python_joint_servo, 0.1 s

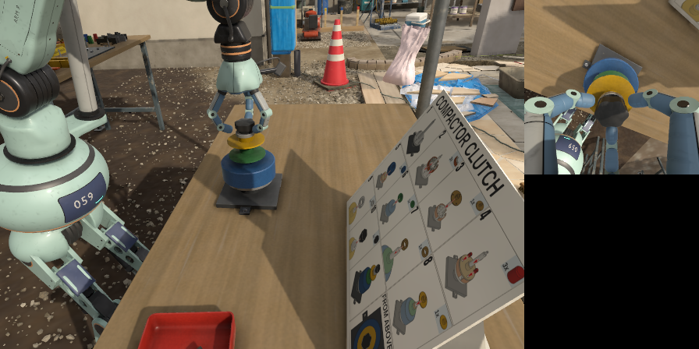R joints -13 20 90 -3 59 91, 493 114 169, 1 0 -100, 23 -97 0, 52, tips 0 -34 135, 30 16 135, -29 17 135. Torso joints 216. Base. Camera 837 -500 480, -38 76 -52, 91 42 -6
arm.servo_j([-0.230, 0.356, 1.576, -0.050, 1.028, 1.585])
arm.gripper.move(0.052)
arm.move_thumb(0.000, -0.034, 0.135)
arm.move_index(0.030, 0.016, 0.135)
arm.move_middle(-0.029, 0.017, 0.135)
torso.move(0.216)
base.move(0.000, 0.000, 0.000)

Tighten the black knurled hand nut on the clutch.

arm.servo_j([-0.227, 0.357, 1.575, -0.044, 1.028, 1.179])
arm.move_middle(-0.029, 0.018, 0.135)
